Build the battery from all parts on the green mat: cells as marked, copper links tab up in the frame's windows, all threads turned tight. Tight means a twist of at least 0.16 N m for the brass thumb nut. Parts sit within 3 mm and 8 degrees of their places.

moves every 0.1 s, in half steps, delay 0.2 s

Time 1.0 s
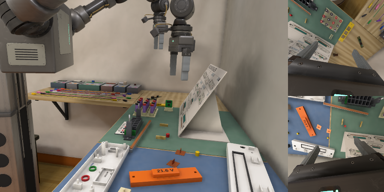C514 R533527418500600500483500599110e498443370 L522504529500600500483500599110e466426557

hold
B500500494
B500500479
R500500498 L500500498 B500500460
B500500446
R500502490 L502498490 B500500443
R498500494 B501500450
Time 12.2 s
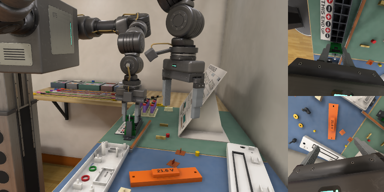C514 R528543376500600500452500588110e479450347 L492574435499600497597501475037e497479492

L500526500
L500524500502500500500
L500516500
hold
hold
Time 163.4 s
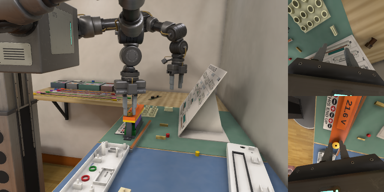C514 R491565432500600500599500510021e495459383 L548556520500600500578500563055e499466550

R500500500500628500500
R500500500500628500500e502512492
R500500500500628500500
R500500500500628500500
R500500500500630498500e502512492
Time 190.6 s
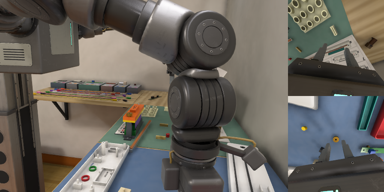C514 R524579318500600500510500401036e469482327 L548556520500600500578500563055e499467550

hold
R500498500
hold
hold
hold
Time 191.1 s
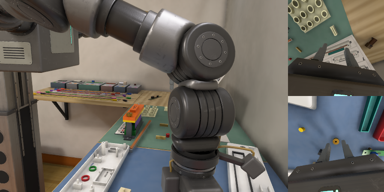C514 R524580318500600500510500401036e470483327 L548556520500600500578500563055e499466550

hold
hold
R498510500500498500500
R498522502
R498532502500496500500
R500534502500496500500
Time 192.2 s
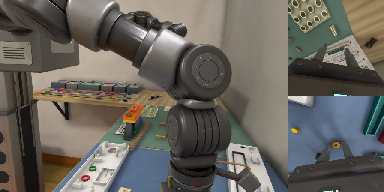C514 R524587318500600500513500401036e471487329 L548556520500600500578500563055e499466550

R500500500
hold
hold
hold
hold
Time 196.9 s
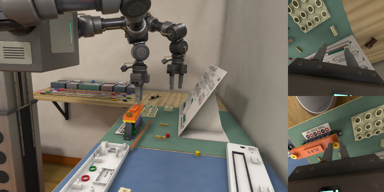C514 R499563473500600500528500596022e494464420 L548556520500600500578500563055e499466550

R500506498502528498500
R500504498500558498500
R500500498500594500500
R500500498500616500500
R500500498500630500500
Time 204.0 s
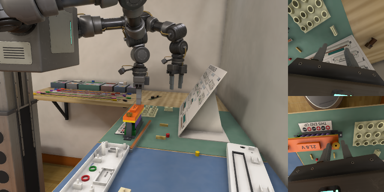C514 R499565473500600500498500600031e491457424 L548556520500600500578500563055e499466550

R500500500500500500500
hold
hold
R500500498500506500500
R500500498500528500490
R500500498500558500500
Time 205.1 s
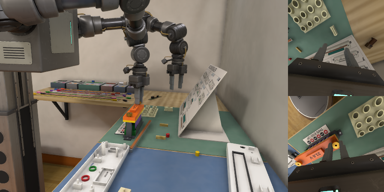C514 R499565473500600500555500583021e492461422 L548556520500600500578500563055e499466550

R500500500500630500500
R500500500500630500500
R500500500500628500500
R500500500500630500500e506524490
R500500498500628500500e502510496
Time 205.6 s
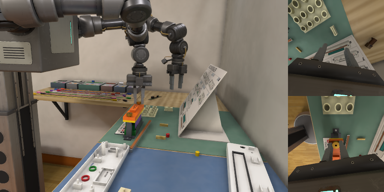C514 R499565473500600500600500494021e495469418 L548556520500600500578500563055e499466550

R500500498500630500500e500504500
R500500498500628500500e500500500
R500500498500628500500e500502500
R500500498500628500500e500498500
R500500498500630500500e500500500
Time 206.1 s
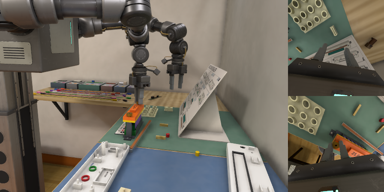C514 R499565473500600500536500407021e495472417 L548556520500600500578500563055e499466550

R500500498500628500500e500496500
R500500498500628500500e500502500
R500500498500628500500e500500500
R500500498500628500500e500504500
R500500498500628500500e498496504
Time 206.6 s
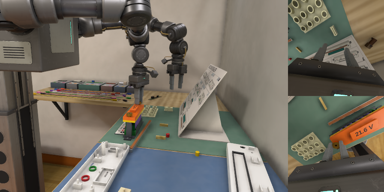C514 R499565473500600500446500416021e495472417 L548556520500600500578500563055e499466550

R500500498500628500500e500502500
R500500498500630500500e500494498
R500500498500628500500e500500500
R500500498500628500500e498496504
R500500498500628500500
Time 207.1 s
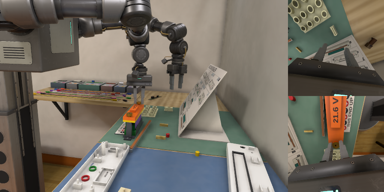C514 R499565473500600500400500505021e495472417 L548556520500600500578500563055e499466550

R500500498500626500500e502514496
R500500498500610500500e500504500
R500500498500588500500
R500500498500552500500
hold
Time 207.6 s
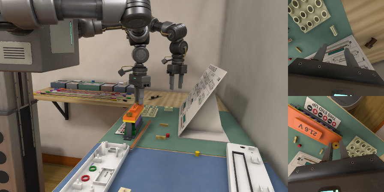C514 R499565473500600500453500588021e496473417 L548556520500600500578500563055e499466550

hold
hold
R500500498500500500510
hold
hold
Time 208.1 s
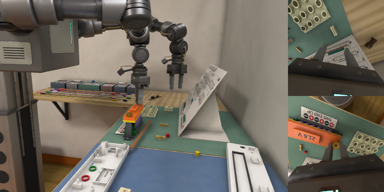C514 R499565473500600500463500593021e496474417 L548556520500600500578500563055e499466550

hold
R498500500500494500500
R498500502500472500500e498486504
R498500500500442500500
R500500500500410500500
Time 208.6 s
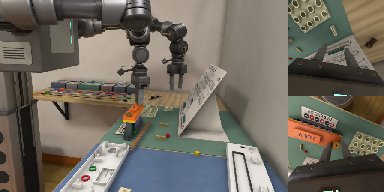C514 R499565473500600500461500592031e496474417 L548556520500600500578500563055e499466550

R500500500500388500500
R500500500500376500500e493466514
R500500500500372498500
R500498500500372500500
R498498500500374500500
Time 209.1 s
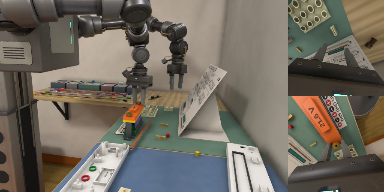C514 R499565473500600500403500526031e494467419 L548556520500600500578500563055e499466550

R500498500500374500500
R500500498500372500500e494482508
R500500498500372500500e498494502
R500500500500374500500
R500500500500374500500e500498498
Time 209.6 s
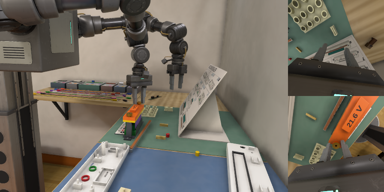C514 R499565473500600500422500438031e493462422 L548556520500600500578500563055e499466550

R500500500500372500500e498498504
R498500500500372500500e502504496
R500498500500372500500e500500500
R500500500500372500500e502506498
R500500500500372500500
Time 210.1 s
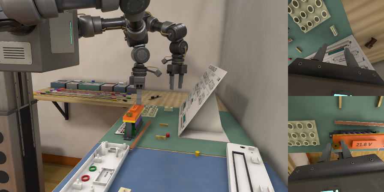C514 R499565473500600500513500401031e493461422 L548556520500600500578500563055e499466550

R500500500500372500500e500498500
R500498500500372500500e500500500
R498500500500374500500e502502496
R500500500500372500500e502504496
R500500500500372500500
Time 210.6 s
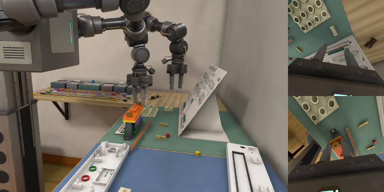C514 R499565473500600500596500471031e493462422 L548556520500600500578500563055e499466550

R500500500500372500500e502504496
R500500498500374500500
R498500500500374500500e502502496
R500500498500374500500
R498500500500374500500
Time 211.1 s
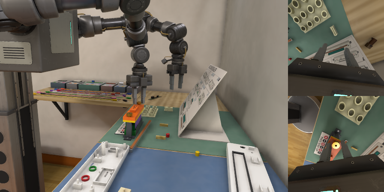C514 R499565473500600500581500559031e493462422 L548556520500600500578500563055e499466550

R500500500500388500500
R500498502500412500500
R500498500500442500500
R500498500500468500483
R500500498500486500500
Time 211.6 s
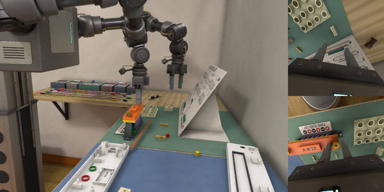C514 R499565473500600500506500600031e491458424 L548556520500600500578500563055e499466550

hold
hold
R500500498500506500500
R500500498500528500500
R500500498500558500500
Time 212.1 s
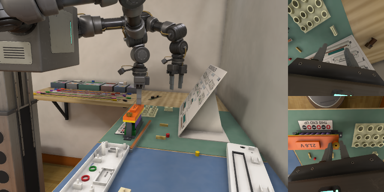C514 R499565473500600500496500600022e490456425 L548556520500600500578500563055e499466550

R500500498500590500500
R500500498500614500500
R500500498500626500500
R500500498500628500500
R500500498500628500500
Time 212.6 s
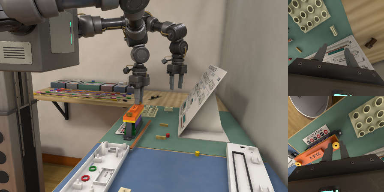C514 R499565473500600500563500578022e493462422 L548556520500600500578500563055e499466550

R500500498500628500500
R500500498500630500500
R500500498500628500500
R500500498500628500500
R500500498500628500500e504514492
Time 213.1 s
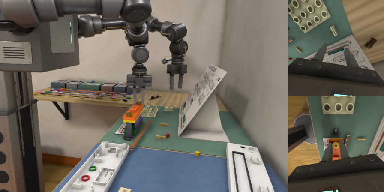C514 R499565473500600500599500484022e495470418 L548556520500600500578500563055e499466550

R500500498500630500500e502506496
R500500498500628500500e500500500
R500500498502628500500e500500498
R500500498502628500500e500498498
R500500498500628500500e500502500
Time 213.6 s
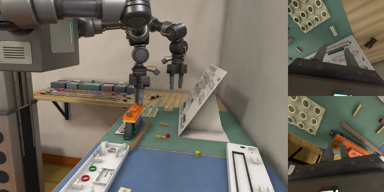C514 R499565473500600500536500407022e495472418 L548556520500600500578500563055e499466550

R500500498500628498500e500498500
R500500498500628498500e500500500
R500500498500628498500e500498500
R500500498500630498500e500502500
R500500498500630498500e500498500
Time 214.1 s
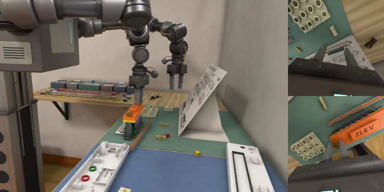C514 R499565473500600500447500415022e495472418 L548556520500600500578500563055e499466550

R500500498500630498500e500498500
R500500498500630498500e498494504
R500500498500628498500e500498500
R500500498500628498500e498498504
R500500498500628500500e500502500
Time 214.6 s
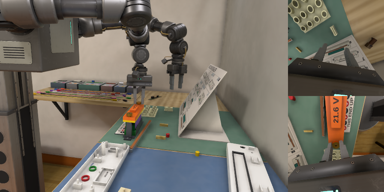C514 R499565473500600500400500505022e495472417 L548556520500600500578500563055e499466550

R500500498500626500500
R500500498500610500500
R500500498498588500500e502514498
R500500498498552500500
R500500498498524500500
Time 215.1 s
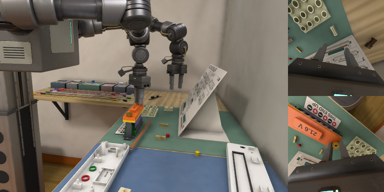C514 R499565473500600500447500585022e496475416 L548556520500600500578500563055e499466550

hold
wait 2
R500500498498498500510
R500500498498498500509
hold
R500500498500500500500
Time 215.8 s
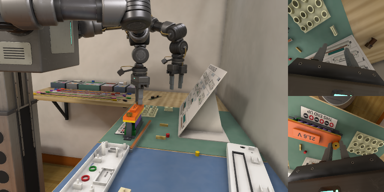C514 R499565473500600500462500593022e496475416 L548556520500600500578500563055e499466550

hold
hold
R498500502500486500500
R498500502500458500500
R500500500500426500500
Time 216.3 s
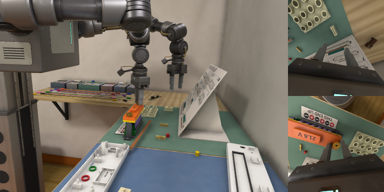C514 R499565473500600500462500593031e496475416 L548556520500600500578500563055e499466550

R500500498498398500500
R500500500500382500500e494470512
R500500500500372500500
R500498500500372500500
R500500500500372500500e492468512
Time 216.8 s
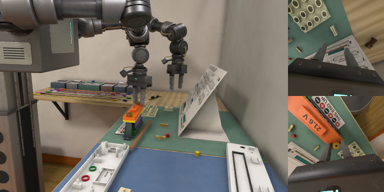C514 R499566473500600500411500545031e495470418 L548556520500600500578500563055e499466550

R500498500500372500500
R500500500500372500500
R498500498500374500500
R500500498500372500500e494480506
R500498500500372500500e496488504
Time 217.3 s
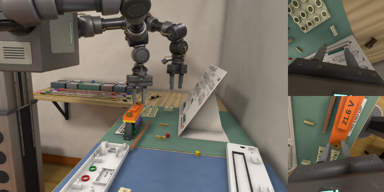C514 R499566473500600500411500455031e493464421 L548556520500600500578500563055e499466550

R500498500500372500500e498494502
R500500500500372500500e502502496
R498500500500374500500e502502496
R498500500500372500500e502506498
R500500500500372500500
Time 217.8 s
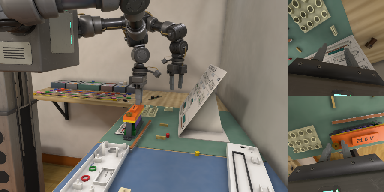C514 R499566473500600500503500400031e493462422 L548556520500600500578500563055e499466550

R500500500500372500500e500500500
R500500500500372500500e500500500
R498500500500372500500e502504496
R500500500500372500500e502504496
R500500500500374500500
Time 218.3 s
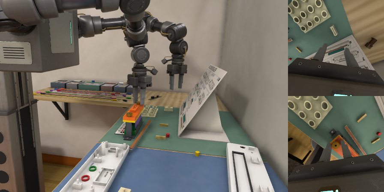C514 R499566473500600500587500451031e493462422 L548556520500600500578500563055e499466550

R500500500500374500500e500498500
R500498498500372500500e498494502
R498500500500372500500e502504496
R500500500500372500500
R500500500500372500500e500500500
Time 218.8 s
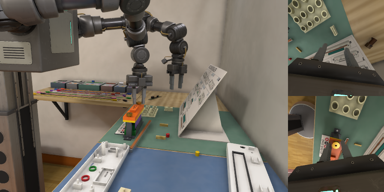C514 R499566473500600500591500541031e493462422 L548556520500600500578500563055e499466550

R500498500500382500500
R500500500500400500500
R500500498500428500500
R500500500500456500500
R500500500500478500483
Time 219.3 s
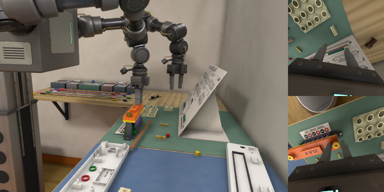C514 R499566473500600500518500598031e492460423 L548556520500600500578500563055e499466550

hold
hold
hold
R500498498
hold
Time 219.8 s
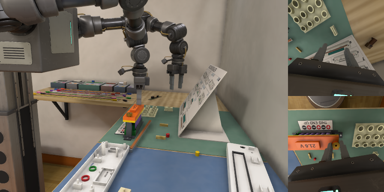C514 R499566473500600500496500600021e491459424 L548556520500600500578500563055e499466550

R500498498500516500500
R500498498500542500490
R500498498500574500500
R500498498500604500500
R500498498500620500500
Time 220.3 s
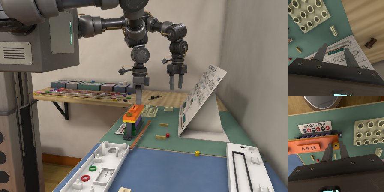C514 R499566473500600500520500598021e492460423 L548556520500600500578500563055e499466550

R500498498500628500500
R500498498500628500500
R500498498500630500500
R500498500500628500500
R500498500500628500500
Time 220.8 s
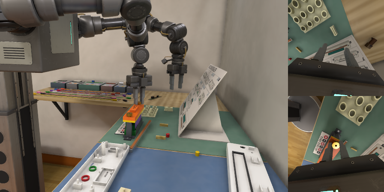C514 R499566473500600500594500535021e495468419 L548556520500600500578500563055e499466550

R500498500500630500500e506524490
R500498498500630500500e502510496
R500498498500628500500e500502500
R500498498500628500500e500500500
R500498498502630500500e500498498
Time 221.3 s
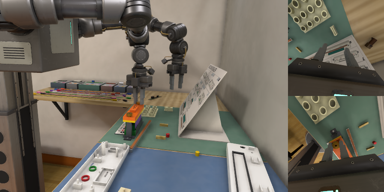C514 R499566473500600500584500445021e495473418 L548556520500600500578500563055e499466550

R500498498502628500500e500498498
R500498498500628500500e500494498
R500498498500630500500e500500500
R500498498500628500500e500500500
R500498498500628500500e500500500
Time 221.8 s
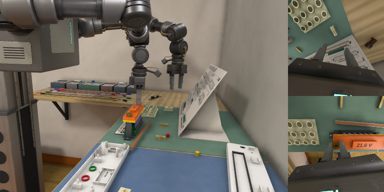C514 R499566473500600500495500400021e495473418 L548556520500600500578500563055e499466550

R500498498500628498500e500494498
R500498498500628498500e500494498
R500498498500628498500e500500500
R500498498500628498500e500498500
R500498498500628498500e500498500
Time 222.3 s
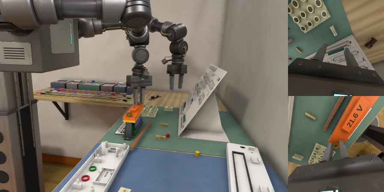C514 R499566473500600500411500455021e495473418 L548556520500600500578500563055e499466550

R500498498500630498500e500496500
R500498498500628498500e500500500
R500498498500628498500e500498500
R500498498500618500500
R500498498500600500500e502508496
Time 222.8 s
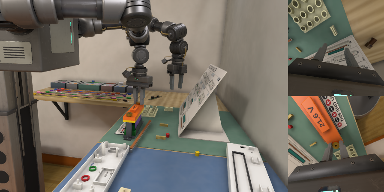C514 R499566473500600500416500554021e496473417 L548556520500600500578500563055e499466550

R500498498500570500500
R500498498500536500500
hold
hold
hold
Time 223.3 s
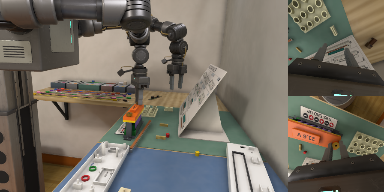C514 R499566473500600500463500593021e496475417 L548556520500600500578500563055e499466550

R500498498500498500510
hold
hold
hold
R498500500500484500500
R498500500500458500500
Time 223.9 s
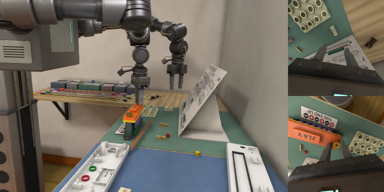C514 R499566473500600500463500593031e496475416 L548556520500600500578500563055e499466550

R498500500500424500500
R498500500500396500500
R500500500500378500500e493466514
R500500500500370498500
R500498500500368498500
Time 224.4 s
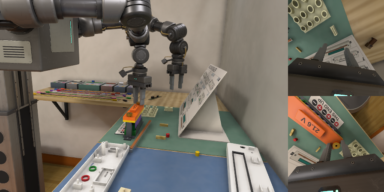C514 R499566473500600500422500562031e496473417 L548556520500600500578500563055e499466550

R500498500500370500500
R500500500500370500500e489464520
R500500500500372500500
R500498500500370500500e494480508
R498500500500370500500e498496502
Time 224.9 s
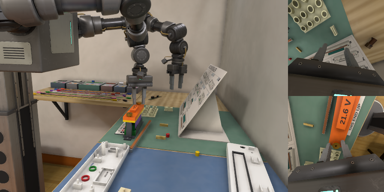C514 R499566473500600500408500461031e494465420 L548556520500600500578500563055e499466550

R498500500500368500500e500502500
R500500498500370500500e500502500
R500498500500372500500e500498500
R500500500500370500500e500502502
R500500500500370498500e500498500
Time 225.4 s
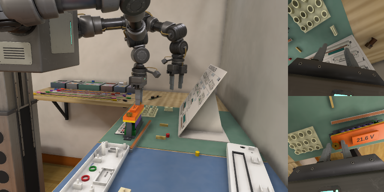C514 R499566473500600500488500401031e493462422 L548556520500600500578500563055e499466550

R500500500500370500500e500502500
R500500500500370500500e500502500
R500500500500370500500e500500500
R500500500500370500500e502504498
R500498500500370500500
